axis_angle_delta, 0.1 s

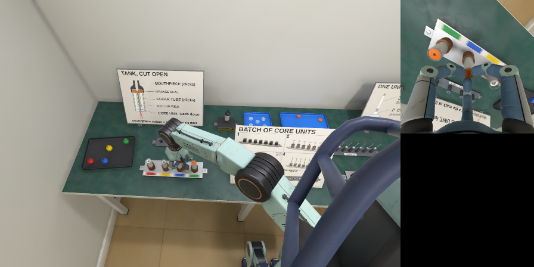R 396 516 95, 0 -1 -100, -1 100 -1, 14, tips 0 -11 132, 15 8 133, -14 9 132. Base. Camera -28 391 996, 54 3 -84, 4 -100 -2

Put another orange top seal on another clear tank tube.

position: 0.0 0.0 -0.2; gripper: 0.0; thumb: 0.0 0.2 -0.1; index: -0.4 -0.3 -0.2; middle: 0.2 -0.2 -0.2
base: 0.0 0.0 0.0
